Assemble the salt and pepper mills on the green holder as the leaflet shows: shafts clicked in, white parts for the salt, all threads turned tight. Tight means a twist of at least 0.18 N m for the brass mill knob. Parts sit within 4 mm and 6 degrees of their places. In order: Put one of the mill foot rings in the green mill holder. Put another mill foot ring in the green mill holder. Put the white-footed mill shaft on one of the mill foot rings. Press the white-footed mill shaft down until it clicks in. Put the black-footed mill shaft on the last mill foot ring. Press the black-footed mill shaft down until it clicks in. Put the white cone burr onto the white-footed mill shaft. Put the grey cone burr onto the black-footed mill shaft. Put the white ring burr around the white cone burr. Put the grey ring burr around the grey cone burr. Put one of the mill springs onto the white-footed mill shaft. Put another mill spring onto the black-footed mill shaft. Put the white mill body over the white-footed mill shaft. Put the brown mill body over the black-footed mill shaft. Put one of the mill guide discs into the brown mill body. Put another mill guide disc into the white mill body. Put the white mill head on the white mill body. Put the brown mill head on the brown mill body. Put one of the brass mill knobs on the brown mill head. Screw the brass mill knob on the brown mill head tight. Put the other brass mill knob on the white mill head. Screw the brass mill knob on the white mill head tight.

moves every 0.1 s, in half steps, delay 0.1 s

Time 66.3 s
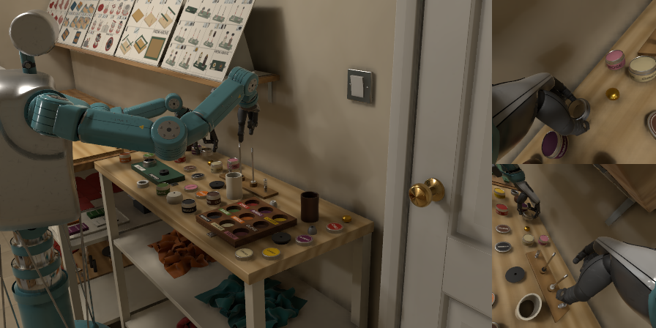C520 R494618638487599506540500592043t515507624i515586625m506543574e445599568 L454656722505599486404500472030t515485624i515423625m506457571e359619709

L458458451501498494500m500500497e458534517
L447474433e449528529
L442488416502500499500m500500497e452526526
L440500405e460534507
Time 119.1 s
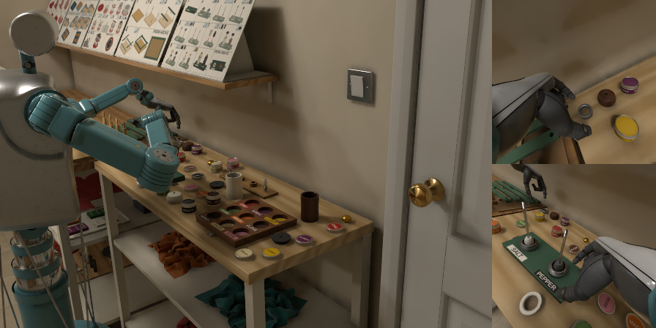C520 R423646660465591523561503579040t515509624i515584625m506544574e437616559 L413646769521592467417499445042t515493624i515414625m506457574e323619734

R483498475500464497500
R479502478502464499500
R472506486502462499500
R470510493500462497500
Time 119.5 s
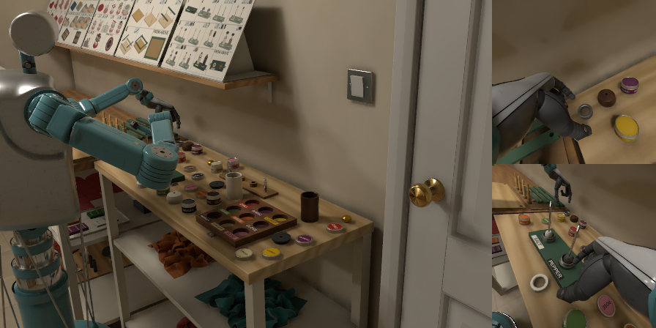C520 R419646654462591514537502593040t515509624i515585625m506544574e438612553 L413646769521592467417499445042t515493624i515414625m506457574e323619734

R468514501500462497500
R469518509500464500500
R471520515500466500500
R475522517502468499500
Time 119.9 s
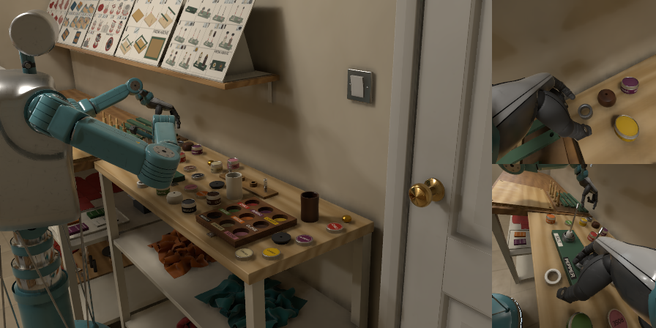C520 R412649655460592504511501599040t515509624i515585625m506544574e438613556 L413646769521592467417499445042t515493624i515414625m506457574e323619734

R479522516502474499500
R484518515502482499500
R492510509500490500500
R498504504500496500500
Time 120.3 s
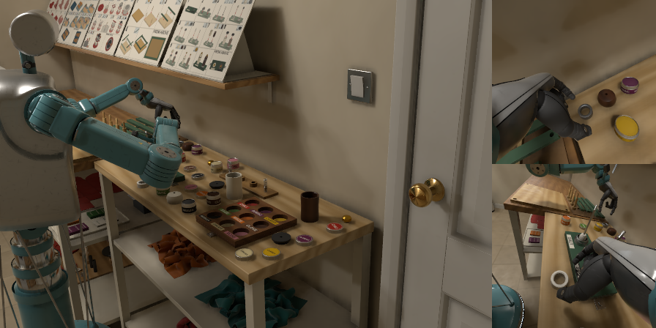C520 R408653658461592498494500600040t515509624i515585625m506544574e438616563 L413646769521592467417499445042t515493624i515414625m506457574e323619734

hold
hold
R490520500t500503500i500498500
R482540499t500505500i500495500
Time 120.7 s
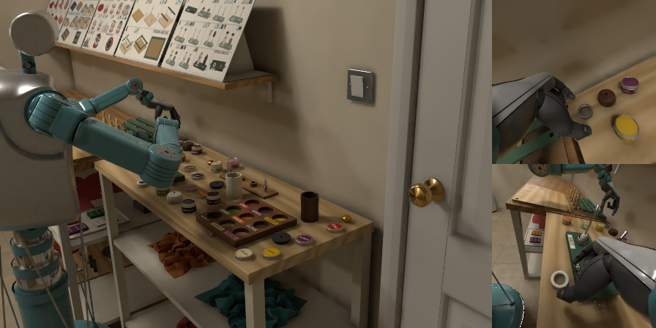C520 R408654658461592498493500600040t515509624i515585625m506544574e438616564 L413646769521592467417499445042t515493624i515414625m506457574e323619734

R482544499t500505500
R487534500t500502500i500498500
R492520499t501507499i501493499m500500499
Rt501500500i500498500m500500501
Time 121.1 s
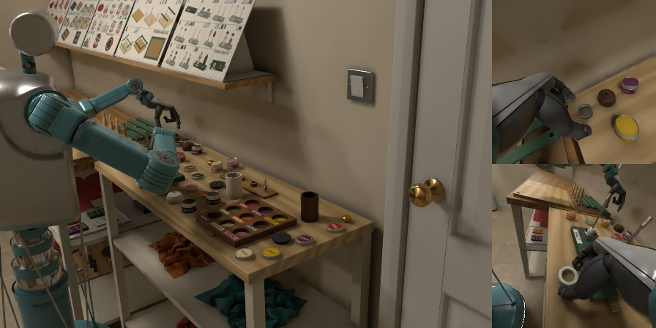C520 R404662658461592497493500600033t515514624i515580625m506544574e436620563 L413646769521592467417499445042t515493624i515414625m506457574e323619734

Rt501506499i501493499m500500499
Rt500498500i500503500m500500501
R501500502
Rt499503501i499497501
R500502500i499496500
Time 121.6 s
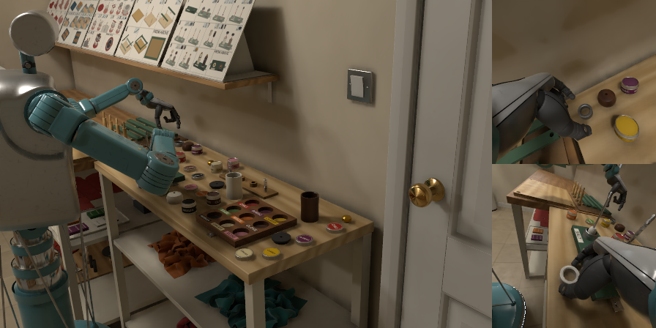C520 R404662658461592497493500600030t516516624i516578625m506544574e435620563 L413646769521592467417499445042t515493624i515414625m506457574e323619734

Ri500495500
Rt500505500i500494500
Rt500501500i500495500
Rt500503499i500498499m500500499
Rt501507499i501495499m500500497
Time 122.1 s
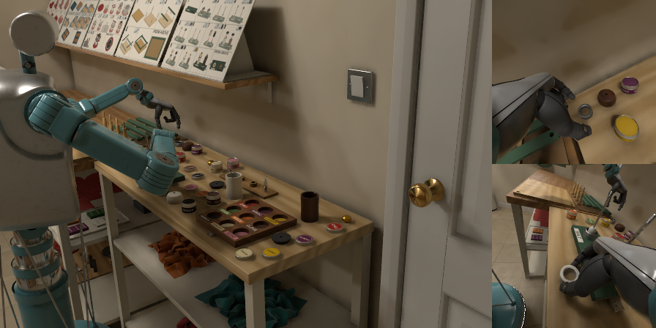C520 R404663658461592498493500600023t515520625i515573626m506544574e435620563 L413646769521592467417499445042t515493624i515414625m506457574e323619734

Rt501508498
R498492501i501494499m500500497e506490501
R498476501t500507499m500500497
R492456503i501493499m500500497
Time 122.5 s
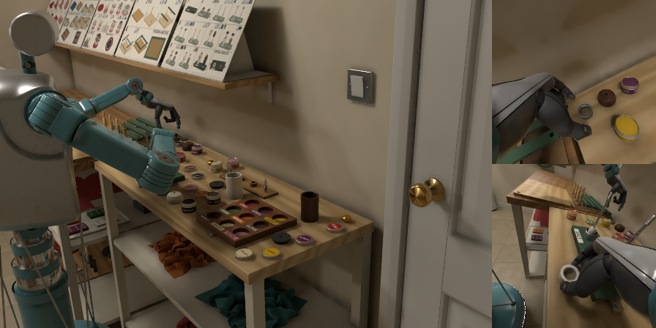C520 R404661658461592498493500600022t515521624i515573625m506544571e436620563 L413646769521592467417499445042t515493624i515414625m506457574e323619734

R483438508m500500497
R476424518
R473414531i500493499m500500497
R477412542
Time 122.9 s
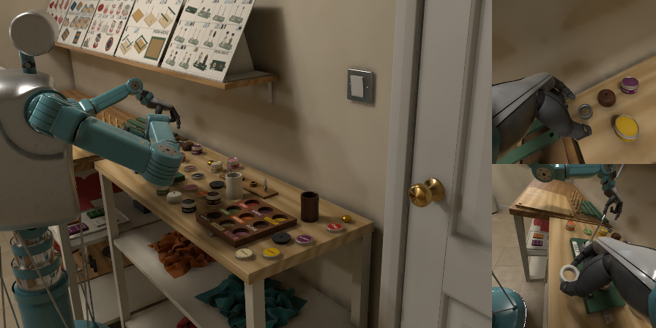C520 R400648660461592498493500600022t515521624i516573625m506544567e438616567 L413646769521592467417499445042t515493624i515414625m506457574e323619734

R488416554
R499422566
R508428574
R515438579m500501499
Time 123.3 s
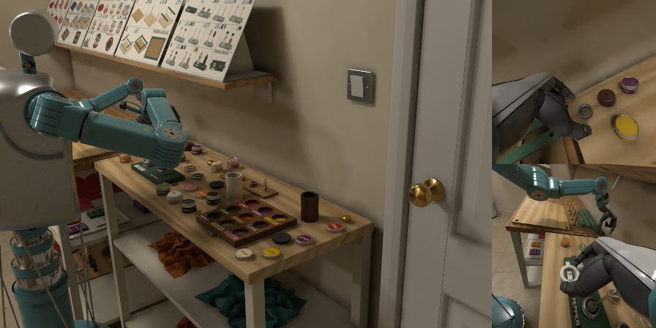C520 R398630672461592497493500600022t515521624i515573625m506544566e441609581 L413646769521592467417499445042t515493624i515414625m506457574e323619734

R518448584
R520464583
R517480575
R512496559
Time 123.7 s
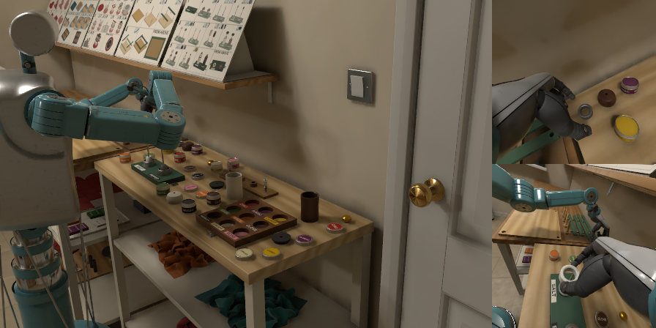C520 R402621690461592497493500600022t515521624i515573625m506545565e439601598 L413646769521592467417499445042t515493624i515414625m506457574e323619734

R509510538
R506516521
hold
hold
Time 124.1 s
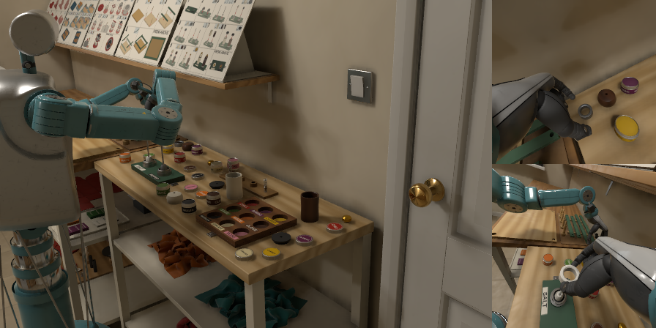C520 R404622697461592497493500600022t515521624i515573625m506545565e435600606 L413646769521592467417499445042t515493624i515414625m506457574e323619734

R500500500
hold
R500502500
R500514500
R500528497
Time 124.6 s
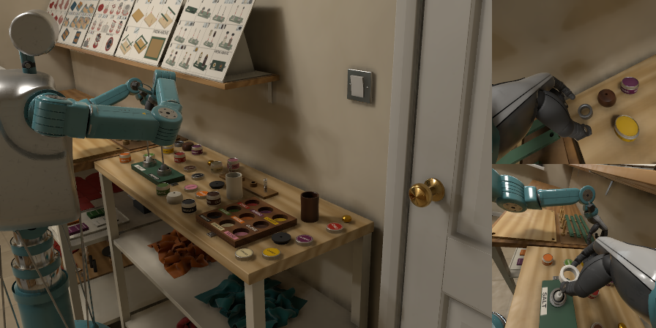C520 R404623697461592497493500600022t515521624i515573625m506545565e435600606 L413646769521592467417499445042t515493624i515414625m506457574e323619734

R502546499e500516490
R502558499e497522490
R500570500
R500576500
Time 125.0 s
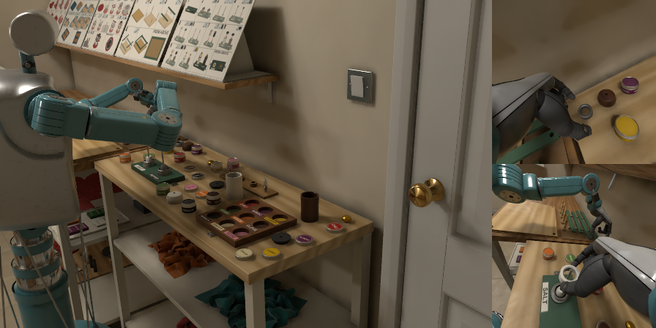C520 R404633697461592497493500600022t515521624i515573625m506545565e435604604 L413646769521592467417499445042t515493624i515414625m506457574e323619734

R500572500
R500560500
R497544500
R499534498
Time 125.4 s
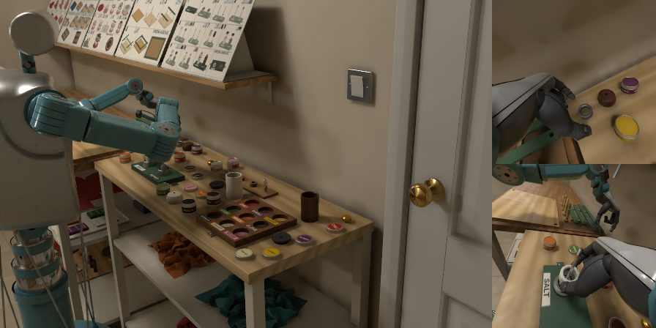C520 R404647697461592497493500600022t515521624i515573625m506545565e432611603 L413646769521592467417499445042t515493624i515414625m506457574e323619734

R500526500
R500520500
R500510500
hold
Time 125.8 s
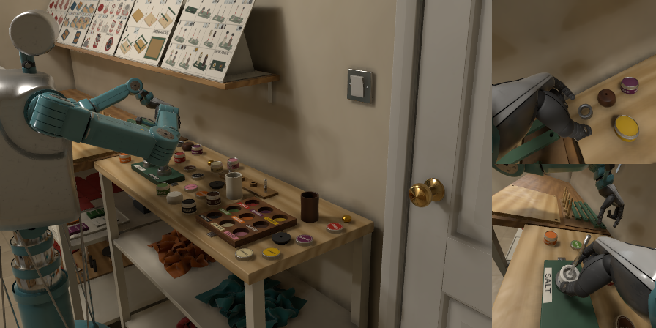C520 R404652697461592497493500600022t515521624i515573625m506545565e431614602 L413646769521592467417499445042t515493624i515414625m506457574e323619734

hold
Rt500505499i501495499 Lt501498500i500501500
R501498502t500502500i500498500 Lt501496500i500504500m500500499
Rt500499500i500501500 Lt500499500i500501500m500499500
R500496500t500499500i500501500
R507480500t500498500i500502500
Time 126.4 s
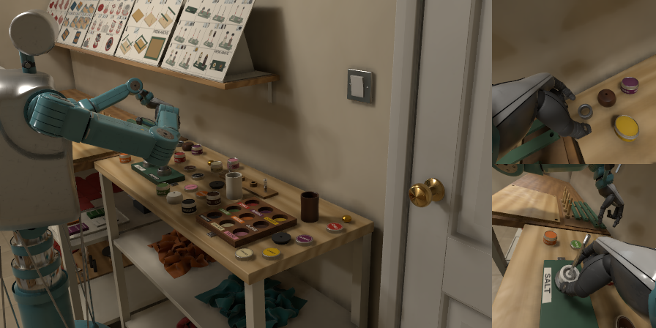C520 R404652697461592497493500600024t515520625i515574625m506545565e431614603 L413646769521592467417499445039t515491624i515416625m506456574e323619734

R520464500500502500500t500498500i500502500
R540464497500506500500t500494500i500505500m500500502
R557474492499514498500t500494500i500506500m500499505
R577480479500522500500m500500506
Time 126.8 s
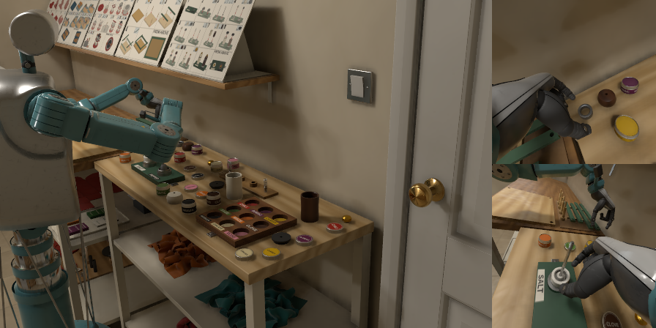C520 R410646697461592499497500600030t515516625i515577625m506545566e433612602 L413646769521592467417499445040t515491624i515415625m506456574e323619734

R591486464500528500500m500500506 L501500502
R591486444500534500500m500499505e532488426 L506500505
R579484428500536500500m500499503 L514500509
R559480413500538500500 L521514514
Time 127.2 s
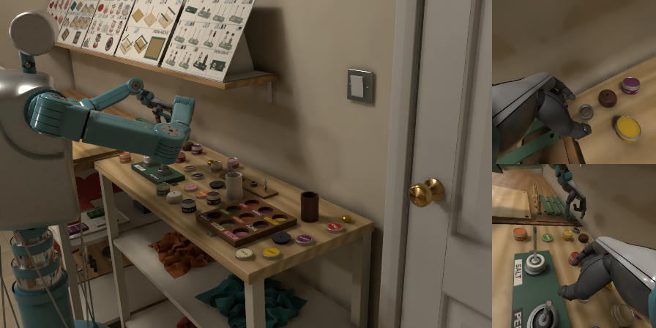C520 R428643688462592507518500598034t515513624i515581625m506544573e438609592 L414646770521592467417499445041t515491624i515415625m506456574e324619734

R542476403500538500500 L523528518
R526478398498534501500 L521536514
R516480402498528501500 L517532510
R515486421500520500500 L511520504
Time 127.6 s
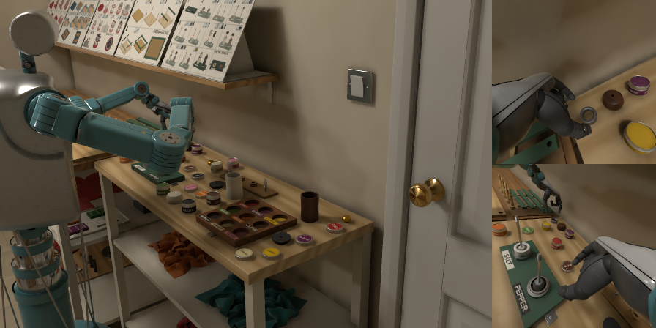C520 R436638668465592517543500590034t515513624i515581625m506543574e442608569 L418652773521592467416499445041t515491624i515415625m506456574e330617733

R518492444500514500500
R513498470m500500501
hold
hold
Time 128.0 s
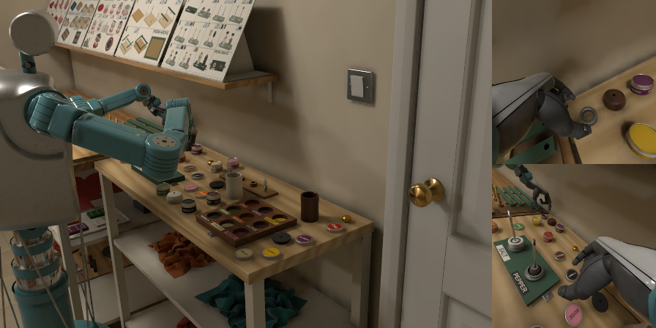C520 R439636658467592520551500586034t515513624i515581625m506543574e441606555 L419653773521592467417499445041t515491624i515415625m506456574e332617732

R501500502
hold
L502510496t500496500i500505500
L507530490
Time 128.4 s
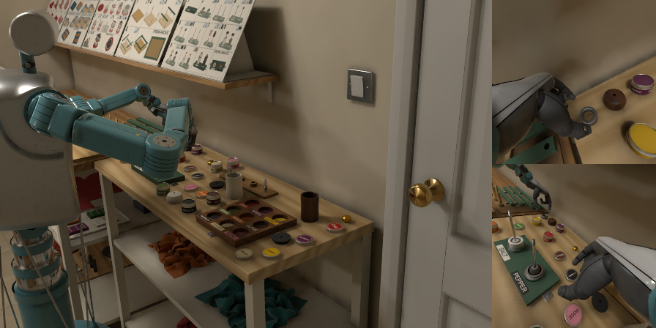C520 R439636658466592520551500586034t515513624i515581625m506543575e441606555 L419654773521592467417500445040t515491624i515415625m506456574e332617732

L511542484t500496500
L512540486t500499500
L509528488t500496500i500505500m500501498
Lt500501500i500501500m500501500
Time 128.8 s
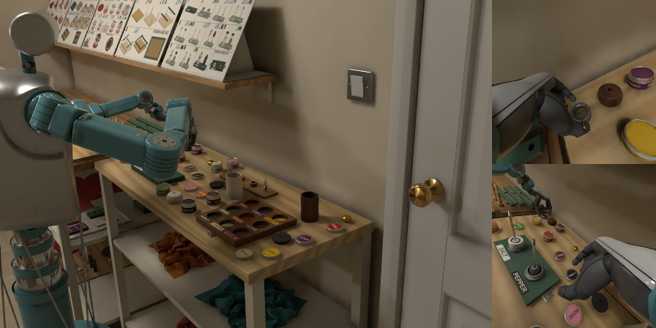C520 R439636658466592520551500586034t515513624i515581625m506543575e441606556 L421661770521592467417499445034t515487624i515420625m506456574e333619730

Lt500496500i500505500m500500499
Lt500499500i500498500m500500501
Lt500499500
Lt500498500i500503500
L500502500t500495500i500505500
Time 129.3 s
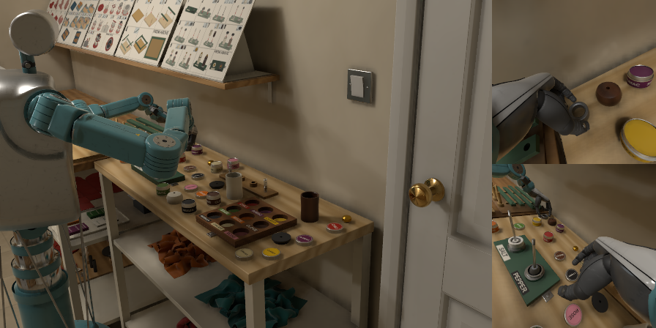C520 R439636658466592520551500586034t515513624i515581625m506543575e441606556 L421662770521592467417499445031t515485624i515422625m506457574e334620729

Li500505500
L500502500t500495500i500505500
Lt500496500i500505500
Lt500501500i500505500
Lt500497499i500504499m500500499
